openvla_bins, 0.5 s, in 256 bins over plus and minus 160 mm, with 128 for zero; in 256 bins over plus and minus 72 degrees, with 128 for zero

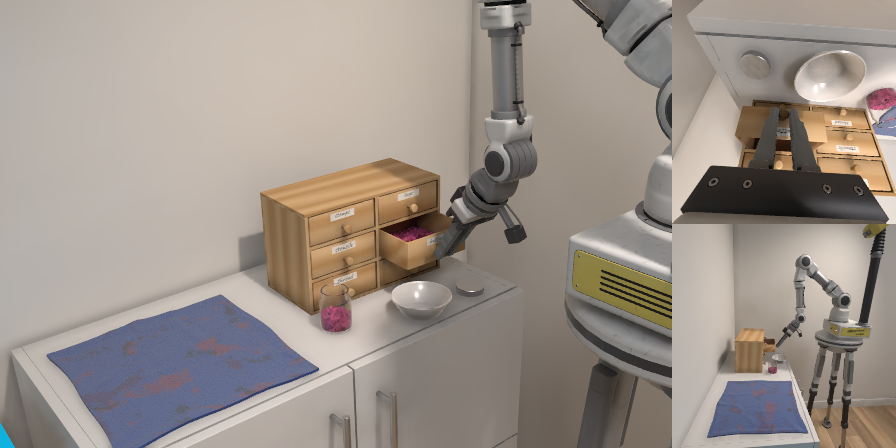R 192 46 1359, -30 59 75, -82 25 -52, 15. Camera 662, -5 -92 -38

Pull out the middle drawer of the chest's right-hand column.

136 132 117 128 128 128 32
